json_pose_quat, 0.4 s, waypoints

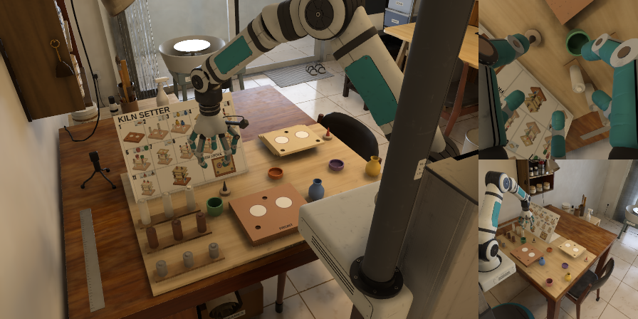R 555 281 211, -1 -1 -100, 0 100 -1, 92, tips 0 -59 147, 49 -16 147, 30 42 147, -30 42 147, -49 -16 147. Base. Camera -374 554 860, 77 -29 -57, -38 -93 -4
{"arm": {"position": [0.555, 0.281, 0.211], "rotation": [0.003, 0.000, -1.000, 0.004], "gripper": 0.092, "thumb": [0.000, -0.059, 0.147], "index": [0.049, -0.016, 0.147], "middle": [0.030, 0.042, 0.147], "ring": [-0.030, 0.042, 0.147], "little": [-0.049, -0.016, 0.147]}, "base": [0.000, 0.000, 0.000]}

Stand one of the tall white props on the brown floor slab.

{"arm": {"position": [0.567, 0.355, 0.175], "rotation": [0.001, 0.000, -1.000, 0.001], "gripper": 0.059, "thumb": [0.000, -0.044, 0.147], "index": [0.031, -0.010, 0.147], "middle": [0.019, 0.026, 0.147], "ring": [-0.019, 0.026, 0.147], "little": [-0.031, -0.010, 0.147]}}
